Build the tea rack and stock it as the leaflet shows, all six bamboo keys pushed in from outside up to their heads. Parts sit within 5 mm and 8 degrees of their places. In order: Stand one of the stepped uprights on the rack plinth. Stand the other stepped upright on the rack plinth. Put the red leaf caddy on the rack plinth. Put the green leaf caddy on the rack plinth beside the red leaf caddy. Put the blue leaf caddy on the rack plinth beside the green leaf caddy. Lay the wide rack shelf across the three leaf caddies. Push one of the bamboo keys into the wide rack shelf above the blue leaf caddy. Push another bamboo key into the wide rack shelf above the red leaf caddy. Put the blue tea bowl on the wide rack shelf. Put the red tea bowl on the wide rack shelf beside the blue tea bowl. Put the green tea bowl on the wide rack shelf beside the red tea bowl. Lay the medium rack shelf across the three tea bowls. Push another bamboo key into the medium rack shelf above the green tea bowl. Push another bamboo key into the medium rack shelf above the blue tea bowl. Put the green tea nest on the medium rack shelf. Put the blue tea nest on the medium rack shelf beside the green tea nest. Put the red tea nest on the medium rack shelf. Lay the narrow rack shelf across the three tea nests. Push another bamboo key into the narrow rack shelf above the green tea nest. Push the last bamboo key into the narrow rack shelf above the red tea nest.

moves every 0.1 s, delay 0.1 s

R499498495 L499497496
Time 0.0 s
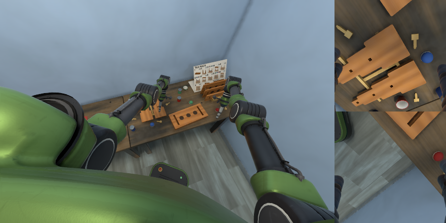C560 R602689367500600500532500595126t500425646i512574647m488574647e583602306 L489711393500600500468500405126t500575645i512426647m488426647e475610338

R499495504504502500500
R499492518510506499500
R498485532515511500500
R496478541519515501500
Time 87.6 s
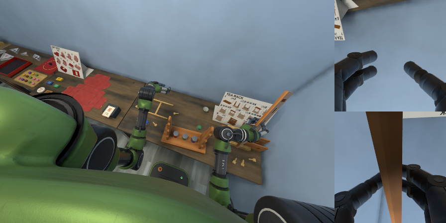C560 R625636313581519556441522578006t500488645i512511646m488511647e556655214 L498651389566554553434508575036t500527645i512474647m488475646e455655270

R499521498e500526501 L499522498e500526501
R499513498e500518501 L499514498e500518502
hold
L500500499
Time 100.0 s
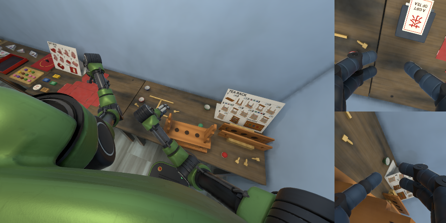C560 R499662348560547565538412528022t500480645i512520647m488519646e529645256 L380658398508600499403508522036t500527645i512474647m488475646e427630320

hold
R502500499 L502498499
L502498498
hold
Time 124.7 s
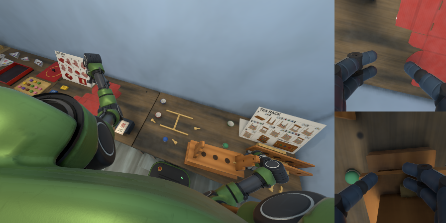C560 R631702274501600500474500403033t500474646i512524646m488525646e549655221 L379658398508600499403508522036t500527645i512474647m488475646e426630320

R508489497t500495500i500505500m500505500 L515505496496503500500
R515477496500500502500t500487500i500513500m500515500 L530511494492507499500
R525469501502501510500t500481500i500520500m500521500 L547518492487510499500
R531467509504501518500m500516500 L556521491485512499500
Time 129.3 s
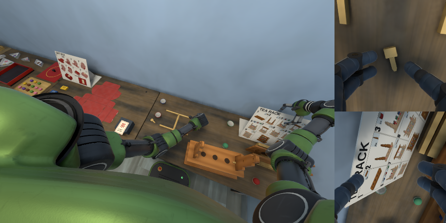C560 R694663337507600506506506400073t500454646i512545646m488545646e619618268 L562722346500600498535502594036t500527645i512474647m488475646e486647284

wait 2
R498499499
hold
L499506499
L499518499
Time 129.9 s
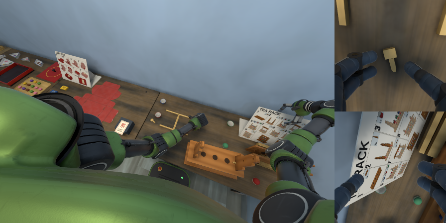C560 R693662337507600506506506400073t500454646i512545646m488545646e619618268 L562722347500600498535502594036t500527645i512474647m488475646e486647284

L499526498
L499528499
L500524499
L499520499
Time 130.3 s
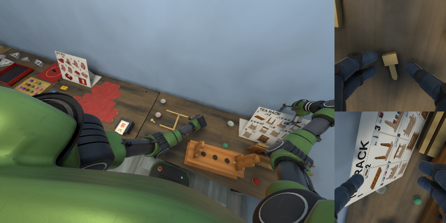C560 R693662337507600506506506400073t500454646i512545646m488545646e619618268 L562730346499600498535502594036t500527645i512474647m488475646e488645285

L499514499
L499507499
hold
hold
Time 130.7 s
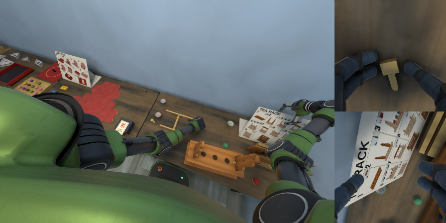C560 R693662337507600506506506400073t500454646i512545646m488545646e619618267 L562736346500600498535502594036t500527645i512474647m488475646e491644287

hold
Lt500496500i500505500m500505500
hold
Lt500496500i500505500
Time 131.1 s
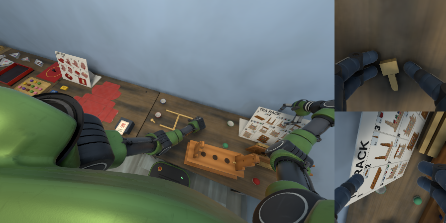C560 R693663337507600506506506400073t500454646i512545646m488545646e619618268 L562736346500600498535502594033t500526645i512476647m488476646e491644287

Lt500496500i500506500m500505500
Lt500496500i500505500m500504500
Lt500496500i500506500m500505500
Lt500496500i500506500m500505500
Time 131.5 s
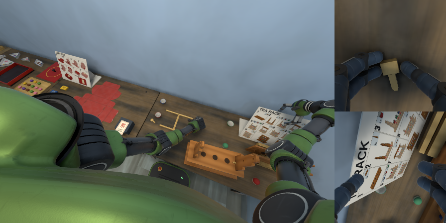C560 R693662337507600506506506400073t500454646i512545646m488545646e619618268 L562736346500600498535502594023t500522645i512482647m488482646e491644287

Lt500496500i500506500m500505500
Lt500501500i500506500m500499500
Li500506500m500499500
Li500506500
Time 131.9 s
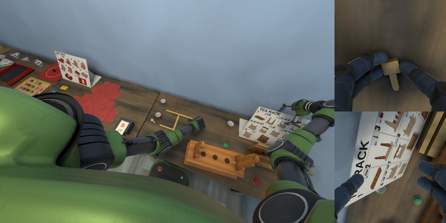C560 R693662337507600506506506400073t500454646i512545646m488545646e619618268 L562736346500600498535502594018t500521645i512489647m488483647e491644287

Li500506500
Lt500497500i500502499m500503499
Lt500494498i500503497m500506498
Lt500492498i500504497m500507498
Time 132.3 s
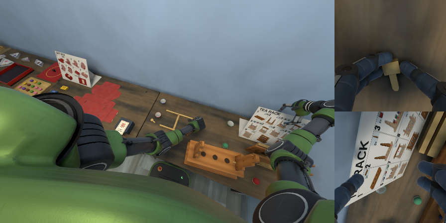C560 R693662337507600506506506400073t500454646i512545646m488545646e619618268 L562736346500600498535502594015t500521645i512494647m488484647e491644287

hold
L499495499i500502500m500507498
L499487499i500501500
L499479500m500508498
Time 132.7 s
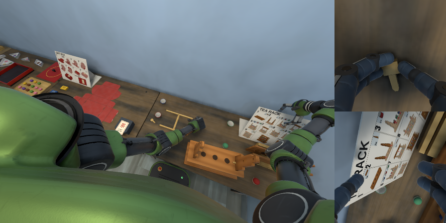C560 R693662337507600506506506400073t500454646i512545646m488545646e619618267 L562735346500600498535502594012t500519645i512496645m488484647e490644286

L499475500t500497499i500499500m500506498
L499479500
hold
hold
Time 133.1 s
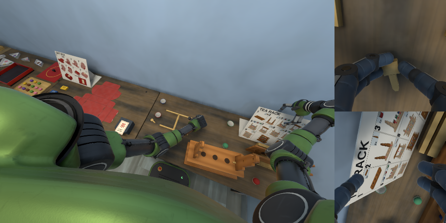C560 R693662337507600506506506400073t500454646i512545646m488545646e619618268 L562728346500600498535502594012t500519645i512496645m488484647e488646285

hold
hold
L491488492499500502500
L482477483499500504500
L474466474498500505500
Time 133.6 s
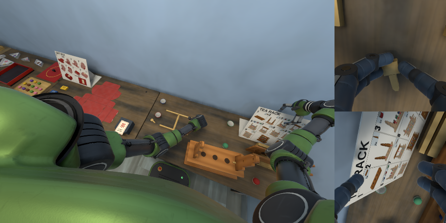C560 R693663337507600506506506400073t500454646i512545646m488545646e619618267 L562727346499600498534503594012t500519645i512495645m488484647e487646284

L469460469497500505500t500496499i500501500m500507498
L467457467497500505500t500495499
L466457465497501504500m500508497
L466459462497501503500
